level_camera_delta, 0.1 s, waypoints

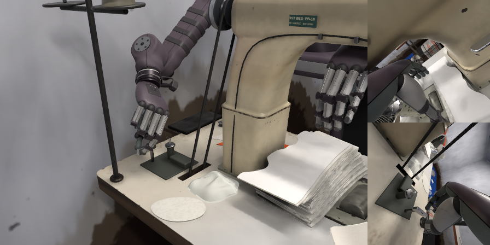R -119 366 711, -39 85 -34, 51 -11 -85, 9, tips 15 24 139, 15 60 140, 7 35 80, -9 32 70, -22 32 63. L 286 259 612, 0 100 0, 73 0 68, 114, tips 15 24 137, 21 -109 141, 4 -109 141, -13 -110 136, -28 -111 118. Camera 1183, -2 40 92, 100 6 0

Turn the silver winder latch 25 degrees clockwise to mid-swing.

R500502500500500500501t500500500i500500500m500500500r500500500l500500500 L500500500
